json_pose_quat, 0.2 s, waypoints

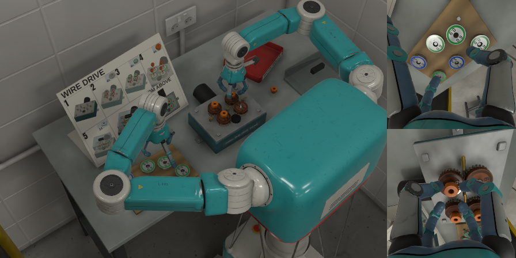R 408 -70 138, 0 0 -100, -53 85 0, 37, tips 0 -25 123, 25 0 123, 0 25 123, -25 0 123. L 388 277 142, 0 0 -100, -9 -100 0, 60, tips 0 37 124, 93 0 111, 0 -36 123, -92 0 112. Base. Camera -375 769 1453, 46 -38 -80, -66 -75 -1
{"right": {"position": [0.408, -0.070, 0.138], "rotation": [0.001, 0.277, -0.961, -0.002], "gripper": 0.037, "thumb": [0.000, -0.025, 0.123], "index": [0.025, 0.000, 0.123], "middle": [0.000, 0.025, 0.123], "ring": [-0.025, 0.000, 0.123]}, "left": {"position": [0.388, 0.277, 0.142], "rotation": [0.001, 0.999, -0.043, 0.001], "gripper": 0.060, "thumb": [0.000, 0.037, 0.124], "index": [0.093, 0.000, 0.111], "middle": [0.000, -0.036, 0.123], "ring": [-0.092, 0.000, 0.112]}, "base": [0.000, 0.000, 0.000]}

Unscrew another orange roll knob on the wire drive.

{"right": {"position": [0.409, -0.070, 0.122], "rotation": [-0.001, 0.123, -0.992, -0.003], "index": [0.024, 0.000, 0.123], "middle": [0.000, 0.026, 0.122]}, "left": {"position": [0.388, 0.276, 0.142], "index": [0.096, 0.000, 0.108], "middle": [0.000, -0.037, 0.123], "ring": [-0.096, 0.000, 0.108]}}
